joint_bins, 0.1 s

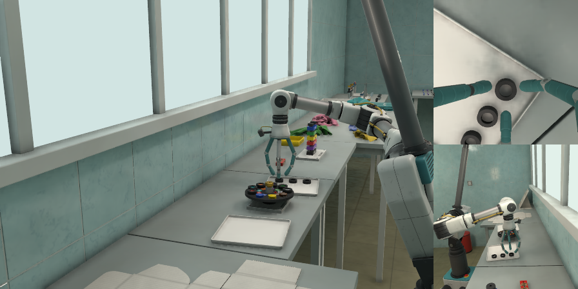R joints 125 61 -93 85 -83 102 -84, 628 -349 856, 1 0 -100, 33 -94 0, 43, tips 0 -28 199, 24 14 200, -24 14 199. Torso joints 129. Base. Camera -80 1295 1361, 51 -84 -21, -86 -51 -2

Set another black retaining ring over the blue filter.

127 128 128 129 128 126 129 63 128 128 128 128 128 128 128 128 128 128 128 128 128
